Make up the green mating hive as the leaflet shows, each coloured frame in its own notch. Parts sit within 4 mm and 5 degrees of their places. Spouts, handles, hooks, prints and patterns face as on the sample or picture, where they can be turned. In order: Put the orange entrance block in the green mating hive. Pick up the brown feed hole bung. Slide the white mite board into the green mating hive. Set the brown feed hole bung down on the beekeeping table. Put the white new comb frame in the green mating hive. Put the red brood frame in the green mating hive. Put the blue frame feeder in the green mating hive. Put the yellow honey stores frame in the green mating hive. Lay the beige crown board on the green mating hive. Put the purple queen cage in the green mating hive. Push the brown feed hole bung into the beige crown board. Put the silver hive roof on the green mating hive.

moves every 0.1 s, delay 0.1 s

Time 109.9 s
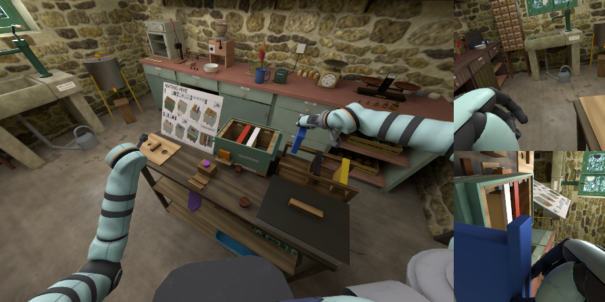C545 R574597388530571564410500543012t513524604i513557605m506537553e616548292 L409608347499582557600507493024t514486591i514436591m505464562e421620262 E494545

R453492519
R453492519e472505529
R457492517501499500500e472502526
R464493514
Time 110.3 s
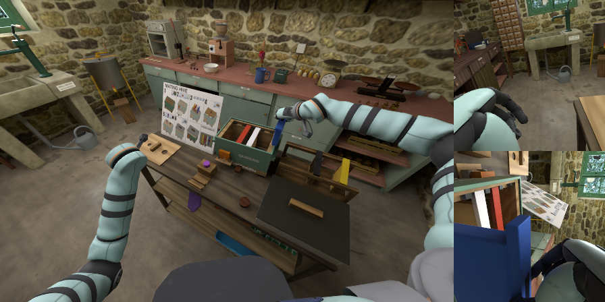C545 R554594398530571564409500542012t513524604i513557605m506537553e604551304 L409609347499582557600507493024t514486591i514436591m505464562e421620261 E494545

R475498509
R486504504
R495506500
hold
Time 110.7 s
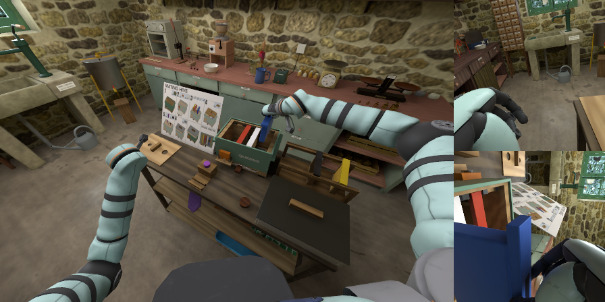C545 R545596402529571564409500542012t513524604i513557605m506537553e599553309 L409609347499582557600507493024t514486591i514436591m505464562e421620261 E494545

hold
hold
R499498499
R499502499
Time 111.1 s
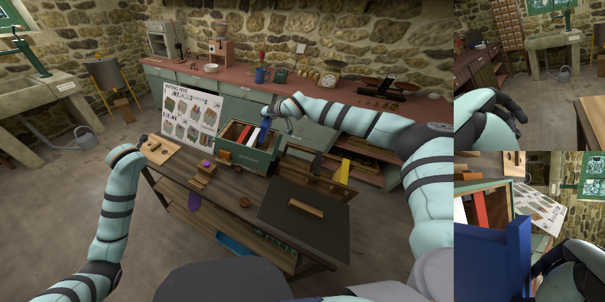C545 R545596402529571564409500542012t513524604i513557605m506537553e599553309 L409609347499582557600507493024t514486591i514436591m505464562e421620262 E494545

R500508499500499499500t501525491m500501499
R500515499500498499500
R500523499
R500529499
